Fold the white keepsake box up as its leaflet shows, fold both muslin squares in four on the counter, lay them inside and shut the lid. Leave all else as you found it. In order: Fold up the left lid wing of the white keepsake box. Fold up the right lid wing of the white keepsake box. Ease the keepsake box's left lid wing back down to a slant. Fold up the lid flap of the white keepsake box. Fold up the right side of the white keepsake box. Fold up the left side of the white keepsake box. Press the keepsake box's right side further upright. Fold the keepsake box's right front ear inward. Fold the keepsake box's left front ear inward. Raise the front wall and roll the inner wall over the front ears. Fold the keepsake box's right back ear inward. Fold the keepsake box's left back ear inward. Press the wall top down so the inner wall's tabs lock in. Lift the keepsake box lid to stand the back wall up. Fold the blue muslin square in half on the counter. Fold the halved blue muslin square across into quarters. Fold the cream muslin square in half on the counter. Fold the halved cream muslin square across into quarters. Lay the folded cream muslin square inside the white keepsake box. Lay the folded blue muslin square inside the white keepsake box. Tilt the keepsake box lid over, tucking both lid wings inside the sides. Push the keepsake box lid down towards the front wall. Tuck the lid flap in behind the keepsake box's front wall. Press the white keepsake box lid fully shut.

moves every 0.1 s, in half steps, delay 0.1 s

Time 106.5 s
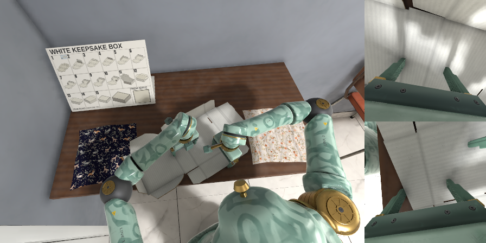C560 R540689320497600504448496586101e610632338 L499690328499600501585500553096e449643275

R496496507
R496496507
R496494507
R496494507
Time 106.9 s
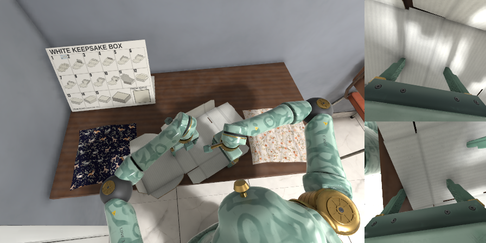C560 R540688320497600504448495586101e610631338 L499690328499600501585500553096e449643275

R496494507
R496494509
hold
hold
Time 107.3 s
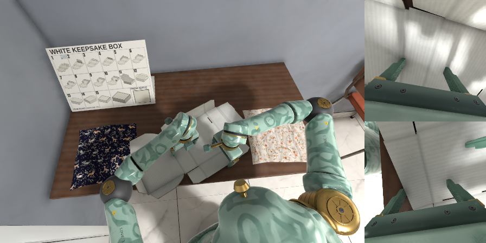C560 R539687320497600504448495586101e610631338 L499690328499600501584500554096e449643275

R495498506
hold
hold
R495496506
R496492507
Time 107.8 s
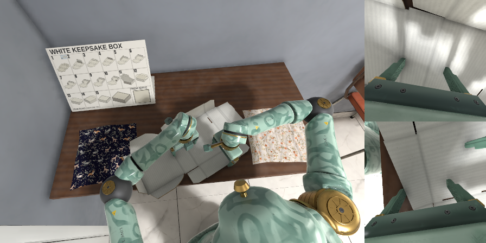C560 R539687320497600504448495585101e610630338 L499690328499600501584500554096e449643275

R494488508
R493486510
R496488509502500501497
R497490505500500500496
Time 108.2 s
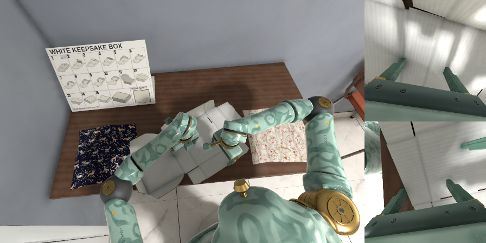C560 R539685321497600504448495585100e610629338 L499690328499600501584500554096e449643275

R497488505
R496488507500500500497
R496488507
R496488509500500500497
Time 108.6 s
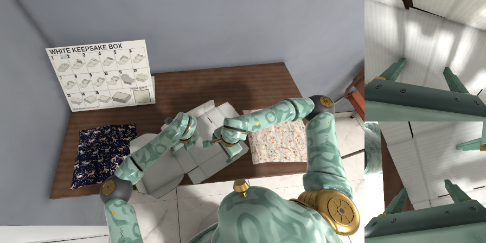C560 R538682322497600504448494585093e610628338 L499690328499600501584500554096e449643275

R495488511
R493490510500500500497
hold
R499498502500500500497
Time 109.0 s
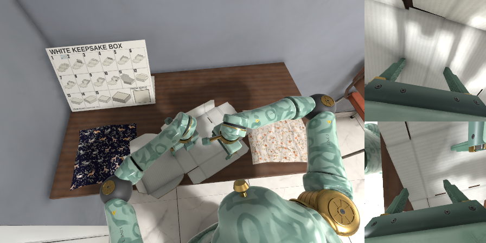C560 R537679324496600505448494585087e609626338 L499690328499600501584500554096e449643275

hold
R499502502500500500497
R499502502500500500516
R501504498
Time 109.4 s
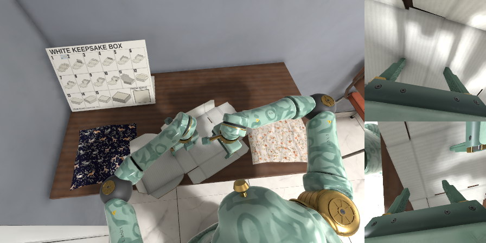C560 R537679324496600505448494585081e609626338 L499690328499600501584500554096e449643275

R504506496
R506512492
R508514488
R509514487
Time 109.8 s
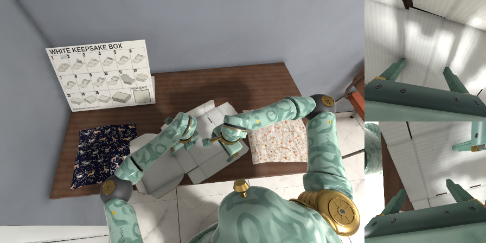C560 R538680323496600505448494585100e610627338 L499690328499600501584500554096e449643275

R509514487
R507516490
R505520494
R503522499
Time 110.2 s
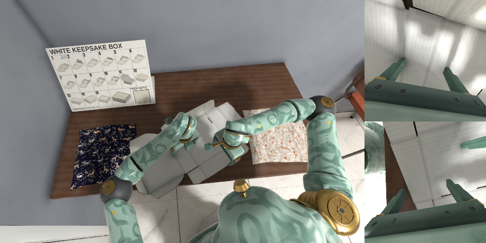C560 R540683320496600505448494585100e611628338 L499690328499600501584500554096e449643275

R500522500
R500522500
R499522502
R497516505
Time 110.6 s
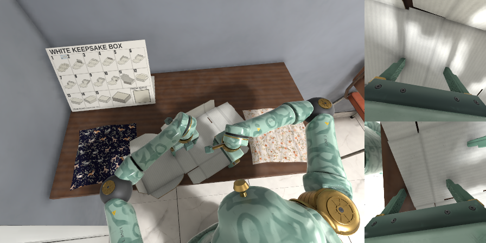C560 R540688319497600505448494585100e611631338 L499690328499600501584500554096e449643275

R496510507
R496506507
R496506507
hold
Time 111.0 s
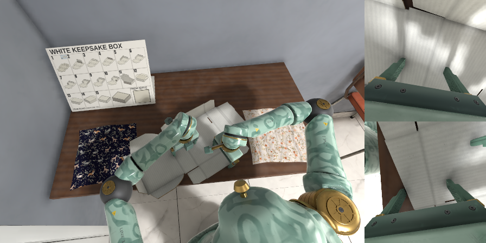C560 R540690320497600504448495586101e611632338 L499690328499600501584500554096e449643275

hold
hold
R494504508
R493504510
hold
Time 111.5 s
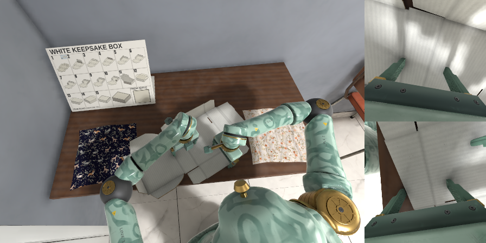C560 R540690320498600503448496586101e610632338 L499690328499600501584500554096e449643275

hold
R496504509
R495504511
hold
hold
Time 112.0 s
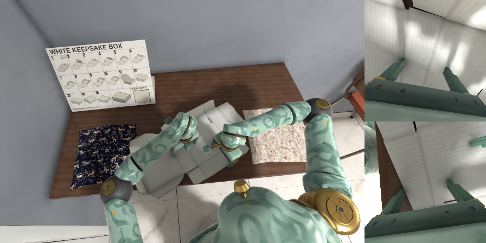C560 R540690320498600503448496586101e610632338 L499690328499600501584500554096e449643275

R495504511
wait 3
R495500511
R495498511
hold
R496496509
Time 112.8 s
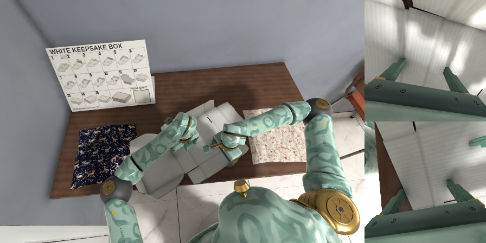C560 R540690321498600503448496585101e610632338 L499690328499600501584500554096e449643275

R494494508 L498526499
hold
R494496508501500503500
R496496509
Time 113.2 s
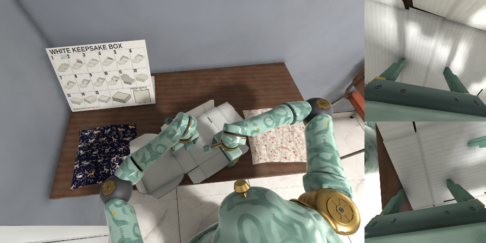C560 R540689321497600504448495585101e610631338 L499690328499600501584500554096e449643275

R495494511
R495494511
R494492508
R494492508
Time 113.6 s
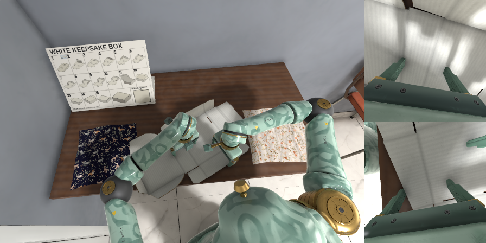C560 R540688321497600503448496585101e611631338 L499690328499600501584500554096e449643275

R493492510
hold
hold
hold
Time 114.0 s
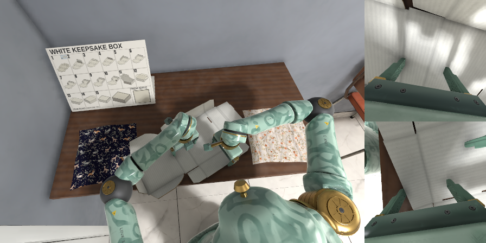C560 R540687321497600503448496585102e611630338 L499690328499600501584500554096e449643275

R494496508
R493494510
R493492510
R493492510
R493492510
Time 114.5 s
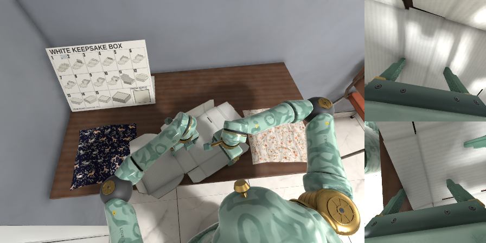C560 R539686321497600503448496585102e610630338 L499690328499600501584500554096e449643275

R493492510
R492490512
R492492512
R493494510
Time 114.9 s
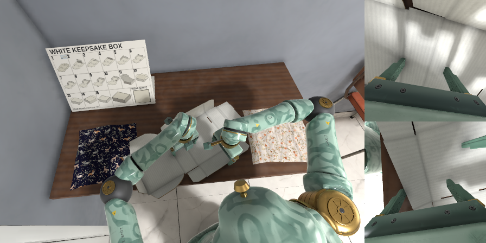C560 R539685322497600503448496585102e610629338 L499690328499600501584500554096e449643275

hold
hold
hold
R493496510
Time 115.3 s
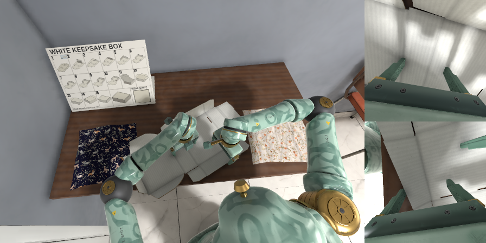C560 R539684322497600503448496585101e610629338 L499690328499600501584500554096e449643275

R492494512
R492492512
R492492512
R492492512
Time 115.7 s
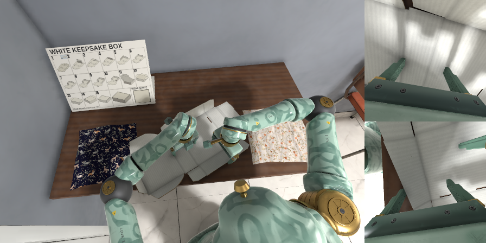C560 R539683322497600503448496585101e610628338 L499690328499600501584500554096e449643275

R491490513
R490488515
R490488515
R490490515
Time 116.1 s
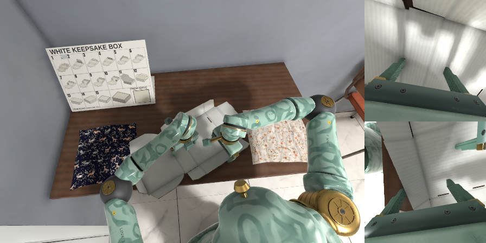C560 R538681323497600503448496585101e610627338 L499690328499600501584500554096e449643275

R490492515
hold
hold
hold
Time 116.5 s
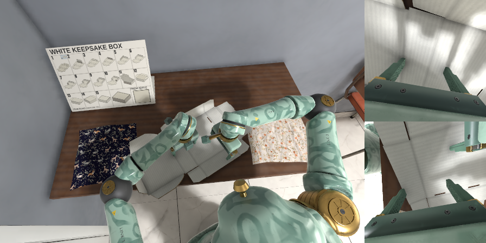C560 R537679325497600503448495585100e609626338 L499690328499600501584500554096e449643275

hold
hold
R501500498
R505502494
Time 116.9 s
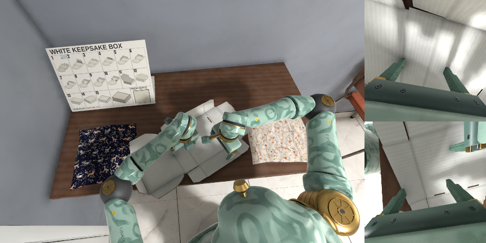C560 R537679325496600504448494585100e609626338 L499690328499600501584500554096e449643275

R509506487
R512510484
R512510486
R509514487
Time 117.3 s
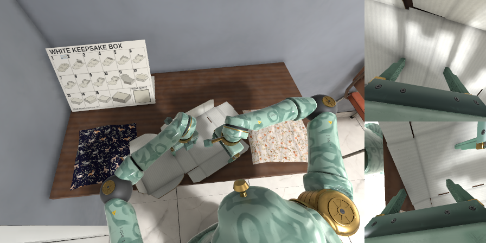C560 R539681322496600504448494585100e611627338 L499690328499600501584500554096e449643275

R504520491
R502524496
R499524502
R497524505
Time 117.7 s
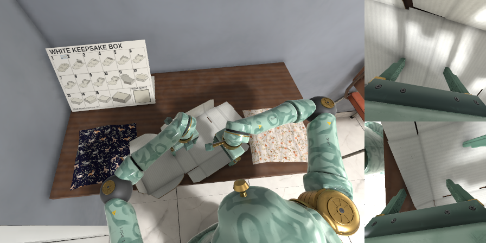C560 R540685320496600504448494585100e611629337 L499690328499600501584500554096e449643275

R496520507
R496514507
hold
hold
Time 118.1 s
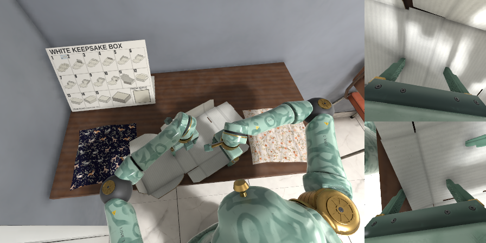C560 R540688321496600504448495585100e611631338 L499690328499600501584500554096e449643275

hold
hold
hold
R497500505
hold
hold
R497502505
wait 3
R496496507
R496490509
